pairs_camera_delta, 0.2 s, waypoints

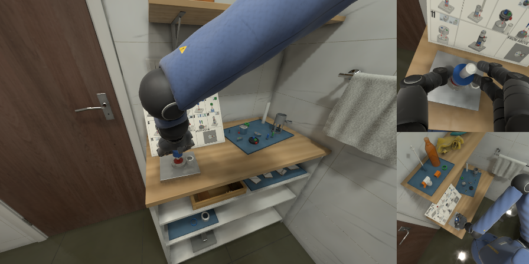R -93 70 567, -12 34 93, 89 -37 25, 38, tips 0 -28 176, 15 37 178, -15 27 179. Base. Head 16 31. Camera 461, 0 -86 -51

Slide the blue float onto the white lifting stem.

position x=-1 y=+5 z=+3 grip=-15 thumb thumb_x=+0 thumb_y=+11 thumb_z=-4 index index_x=+0 index_y=+0 index_z=+0 middle middle_x=+0 middle_y=-17 middle_z=-6 | base forward=+0 left=+0 turn_left=+0.0
